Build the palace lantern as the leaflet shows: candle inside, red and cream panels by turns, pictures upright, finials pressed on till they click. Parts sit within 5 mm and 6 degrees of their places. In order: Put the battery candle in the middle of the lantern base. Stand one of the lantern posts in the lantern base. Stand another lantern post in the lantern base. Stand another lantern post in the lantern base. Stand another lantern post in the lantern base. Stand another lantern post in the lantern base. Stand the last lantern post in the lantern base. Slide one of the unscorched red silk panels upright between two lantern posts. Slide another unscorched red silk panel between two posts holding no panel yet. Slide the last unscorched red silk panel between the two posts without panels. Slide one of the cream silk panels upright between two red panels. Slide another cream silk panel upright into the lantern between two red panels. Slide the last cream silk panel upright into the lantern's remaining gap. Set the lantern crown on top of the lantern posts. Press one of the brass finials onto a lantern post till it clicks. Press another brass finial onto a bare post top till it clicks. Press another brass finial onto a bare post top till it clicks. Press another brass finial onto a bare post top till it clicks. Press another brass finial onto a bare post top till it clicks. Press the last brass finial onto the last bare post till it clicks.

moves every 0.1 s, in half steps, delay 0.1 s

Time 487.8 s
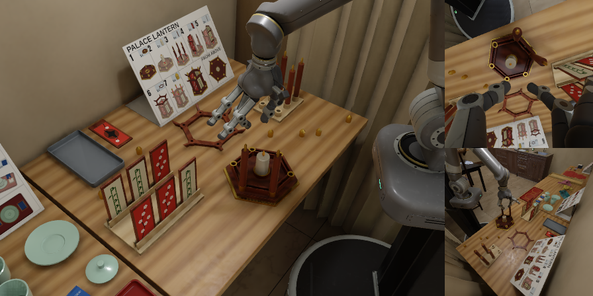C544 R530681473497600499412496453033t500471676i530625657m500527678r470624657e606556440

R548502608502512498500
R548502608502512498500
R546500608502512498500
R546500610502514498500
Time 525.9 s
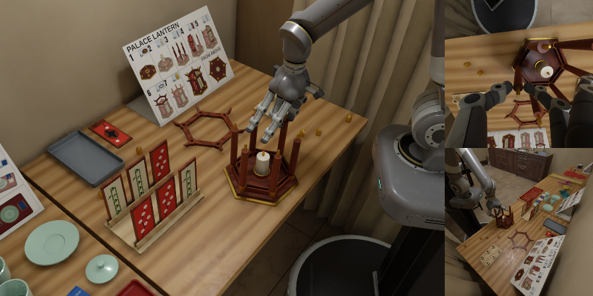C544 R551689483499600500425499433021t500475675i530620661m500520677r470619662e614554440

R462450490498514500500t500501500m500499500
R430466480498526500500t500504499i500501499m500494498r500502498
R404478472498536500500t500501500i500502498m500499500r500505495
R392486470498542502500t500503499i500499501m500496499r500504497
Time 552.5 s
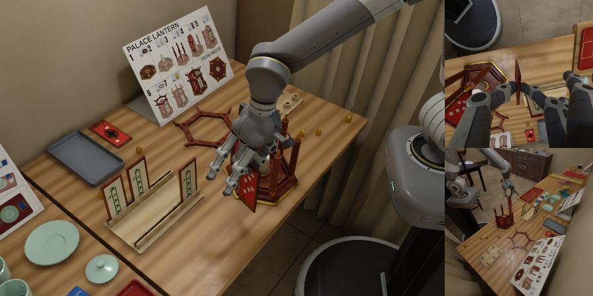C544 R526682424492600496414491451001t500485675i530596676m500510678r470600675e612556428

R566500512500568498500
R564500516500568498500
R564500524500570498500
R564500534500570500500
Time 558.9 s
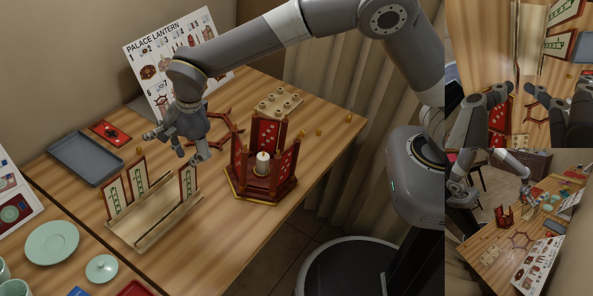C544 R481694440493600506423491563020t500477676i530619662m500520678r470625657e572579425

R500536502t500504500i500506495m500496500
R502520500t500505500m500495500
R502506500t500505500m500495500
Rt500505500m500495500
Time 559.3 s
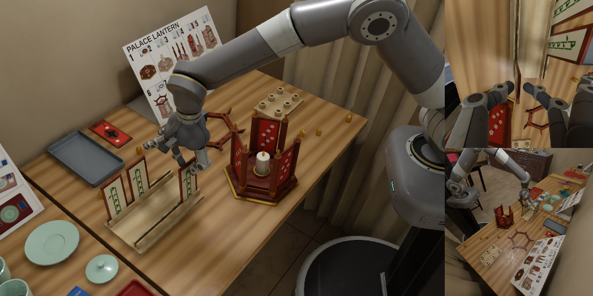C544 R481699440493600506423491563012t500481676i530624658m500516678r470625657e570580425

Rt500505500m500495500
Rt500505500m500495500
R500500500t500505500m500495500
Rt500501500m500499500
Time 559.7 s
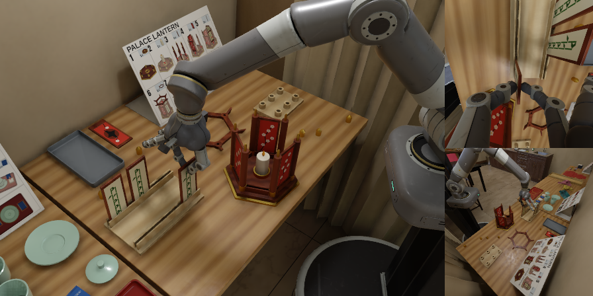C544 R481699440493600506423491563003t500485676i530625657m500512679r470625657e571580425

Rt500503498i500499501m500494497r500498502
Rt500505497i500495504m500490495r500494505
R500498500t500507496i500491508m500488494r500493506
R500486500t500507497m500489495r500493506
R500468500i500492506r500492506
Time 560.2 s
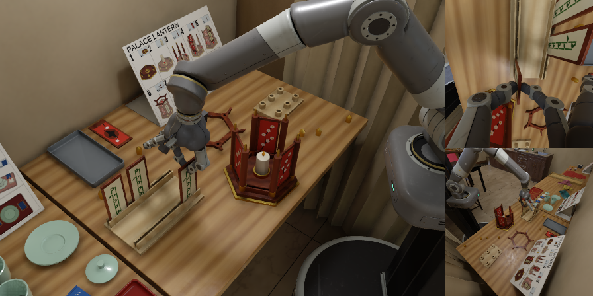C544 R481697440493600506423491563001t500486675i530618663m500510677r470619662e571580425

R502448502i500492506r500492506
R504436510i500492506r500492506
R514442538i500492505r500492505
R526456568500502500500i500496503
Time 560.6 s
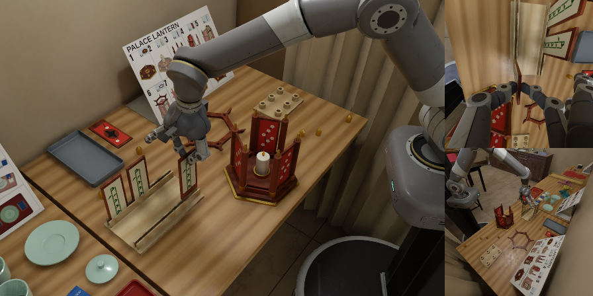C544 R482685444493600506423491563001t500486675i530609670m500510677r470610669e576575426

R538476594500504498500
R544492610500506498500i500498501r500495502
R548498614i500500499r500494503
R554500612500504500500r500494503
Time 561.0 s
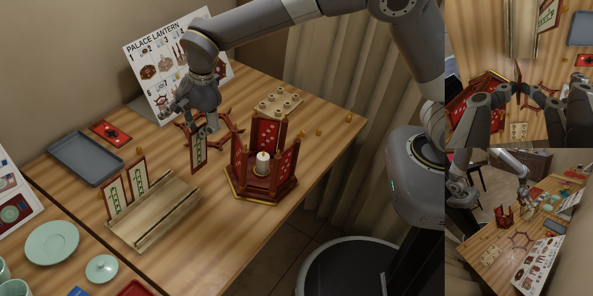C544 R492682467493600506425491565001t500486675i530603674m500510677r470602673e581571435

R562498600500506500500r500494503
R572500582
R582502552502504500500r500496502
R586506520
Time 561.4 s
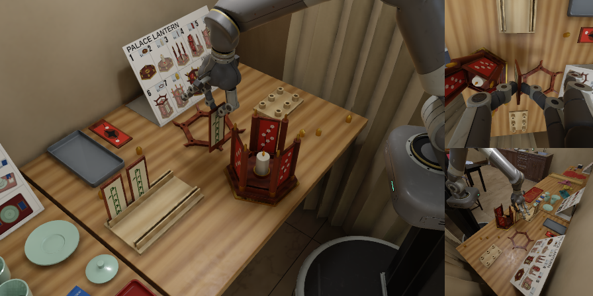C544 R508682485493600506427491568001t500486675i530602674m500510677r470596676e590566441

R566514496
R542522488500502498500
R518516492
hold
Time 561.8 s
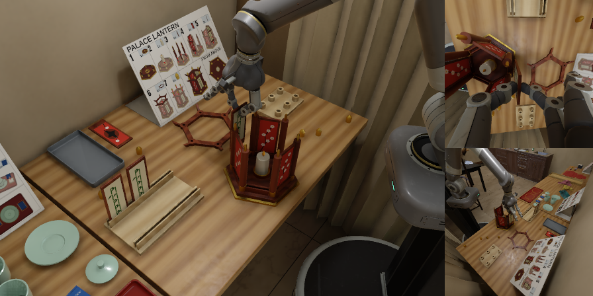C544 R518686483493600506428491568001t500486675i530602674m500510677r470595676e596563440

hold
R500500500
R502502498
R510504490
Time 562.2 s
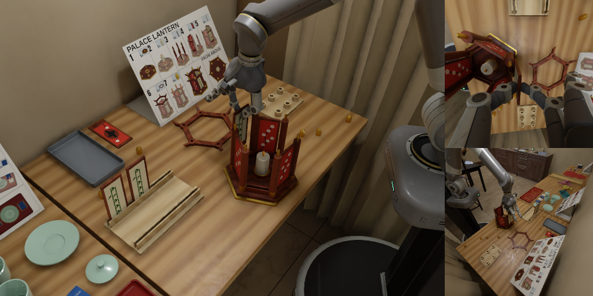C544 R518686483494600506428491569001t500486675i530602674m500510677r470595676e595563440

R516508484
R516516484
R512522488
R506524494
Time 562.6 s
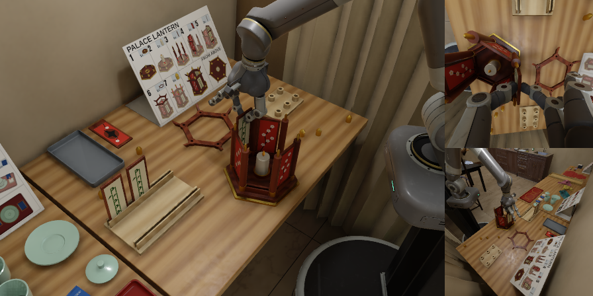C544 R521689480494600506428491568001t500486675i530602674m500510677r470595676e597562439

R502522498
R500520500
R500520502
R500520500
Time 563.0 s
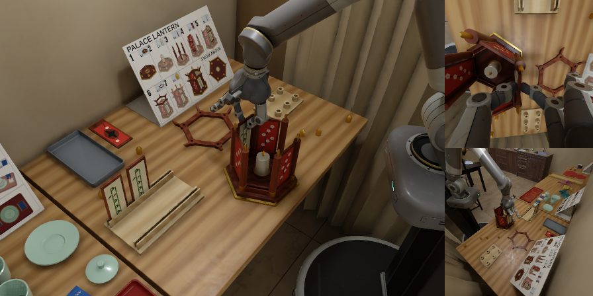C544 R521694480494600506428491569001t500486675i530602674m500510677r470595676e594564439

R500518500
R500510500
hold
hold
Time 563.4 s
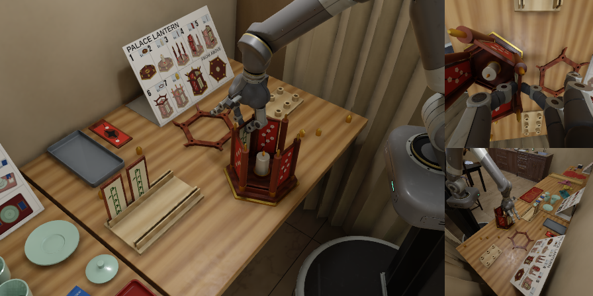C544 R521696480494600506428491569001t500486675i530602674m500510677r470595676e593564440

Rt500505498i500505497m500492497
Rt500502499i500502499m500497499
Rt500499500i500501500m500501500
R500502500t500498500i500499500m500502500
Rt500496500m500503500
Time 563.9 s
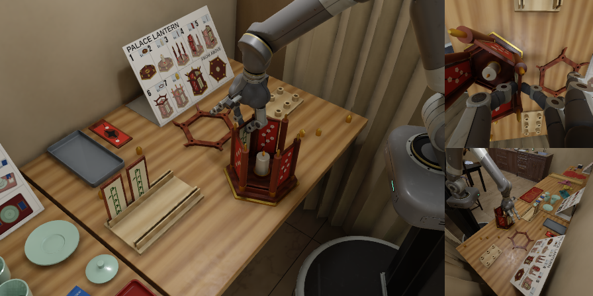C544 R521696480494600506428491569003t500485675i530602674m500512678r470595676e593564440

Rt500495500i500498501m500504500
Rt500494500i500510494m500506500r500514492
Rt500496500i500516489r500520488
Ri500517488r500521487
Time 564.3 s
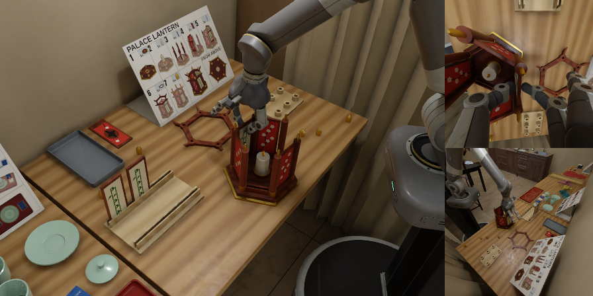C544 R522697480494600506428491569015t500480675i530609670m500517678r470605671e593564440

Ri500513490r500515489
R500498500t500498500i500510492m500502500r500511491
R500484500r500508494
R500468500
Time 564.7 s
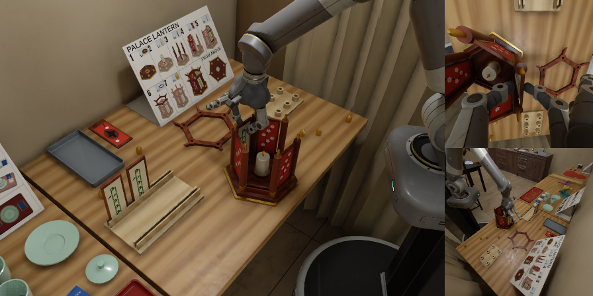C544 R521695480494600506428491568018t500478675i530623659m500520678r470622659e593564440

R498446498i500502498
R490428494
R466430482500498500500
R440444470i500502498
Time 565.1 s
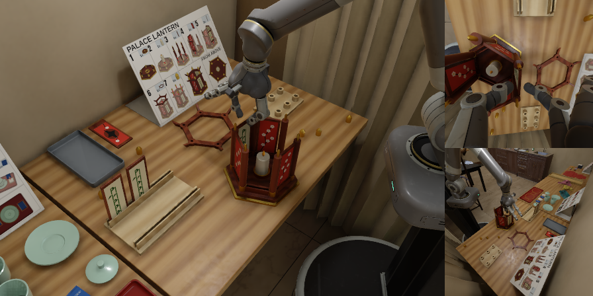C544 R518681478493600506427490568020t500477675i530623659m500520678r470624658e599561438

R416466456500498498500
R404486448498498498500i500503497r500501499
R398498446500496500500
R396500448500496500500
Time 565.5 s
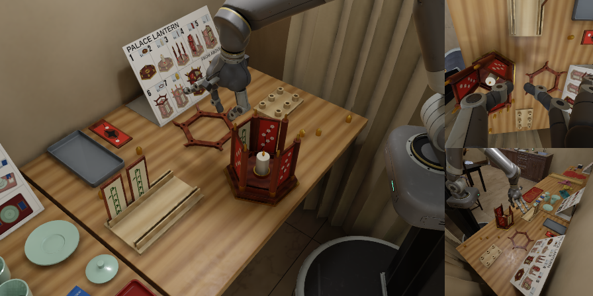C544 R498677468494600506426491567020t500477675i530622659m500520678r470624658e587567435

R398500446500496502500
R398502446500496502500
R398504446
R398508448500496502500
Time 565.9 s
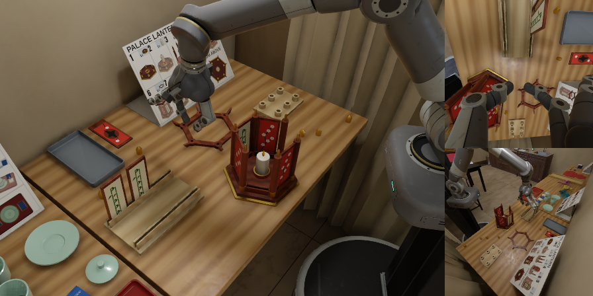C544 R478677457494600506424492565020t500477675i530622659m500520678r470624658e571579432

R400514448
R404518450
R414528454500498502500
R426538462500496502500
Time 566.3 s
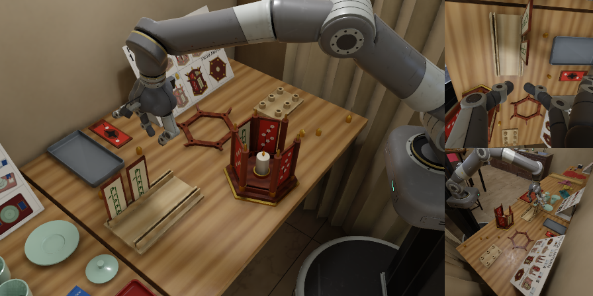C544 R456680446494600506423492564020t500477675i530622659m500520678r470624658e555599429

R448544474
R470542488
R488526498
R496510502
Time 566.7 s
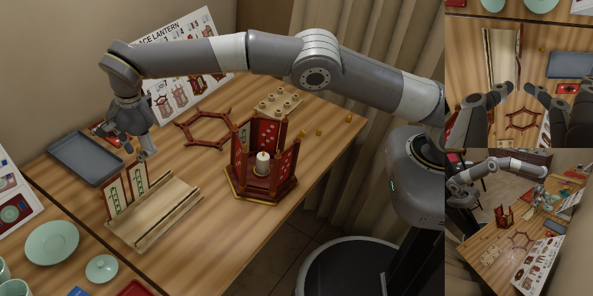C544 R446689441494600506422492563020t500477675i530622659m500520678r470624658e549611429

R500500500
hold
hold
hold
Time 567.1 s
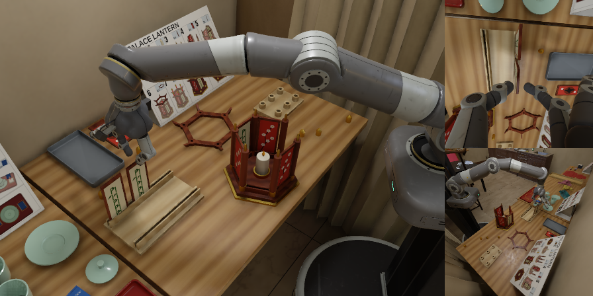C544 R446689441493600506422491563020t500477675i530622659m500520678r470624658e549611429

R500520502
R500538504
R500544502
R498536500t500503500i500502498m500496500
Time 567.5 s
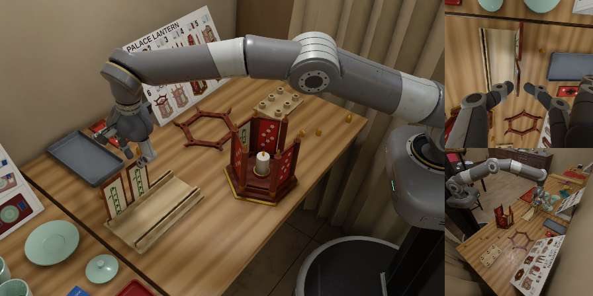C544 R446695441494600506422491563020t500477675i530622659m500520678r470624658e548613429

R500522500t500504500
Rm500496500
Rt500504500i500503497m500496500
Rt500504500m500496500
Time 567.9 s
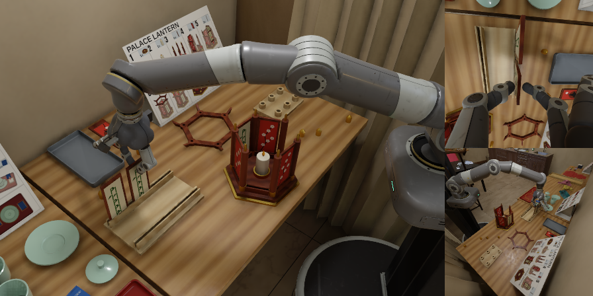C544 R446699441493600506422491563013t500481675i530621660m500516678r470624658e548613429

Rm500496500
Rt500504500m500495500
Rt500504500m500495500
Rm500495500
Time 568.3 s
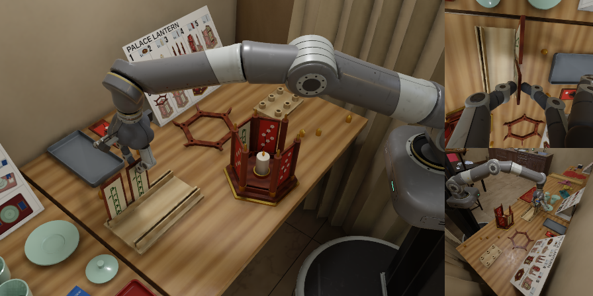C544 R446699441493600506422491563004t500484675i530621661m500512678r470624658e548613429

Rt500501500m500497499r500501499
Rt500503498i500502499m500493496r500499501
Rt500506497i500497502m500489494r500494505
R500498500i500493506r500491507
R500486500t500507498i500492506r500491507
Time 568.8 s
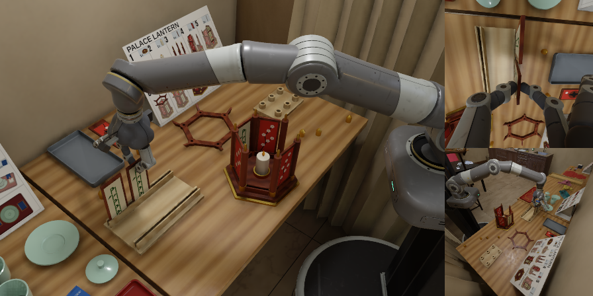C544 R446699441493600506423491563001t500485675i530619662m500510677r470620661e548613429

R500470500i500492506m500490496r500492506
R502452500i500492505r500492505
R506438500500504500500t500507497i500492505r500492505
R528436502500512500500i500492505r500492505
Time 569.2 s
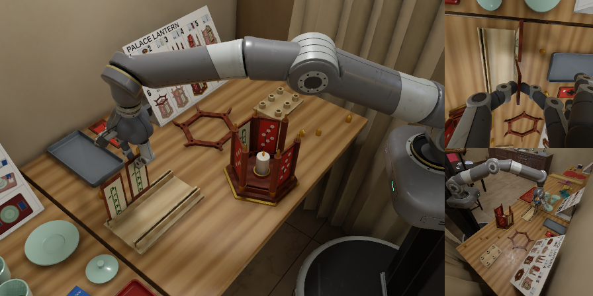C544 R447689441493600506423491564001t500486676i530608669m500510678r470608670e549610429

R554446502500520500500i500492505r500492505
R576458502500526500500
R586472502500530498500
R594482502500536498500
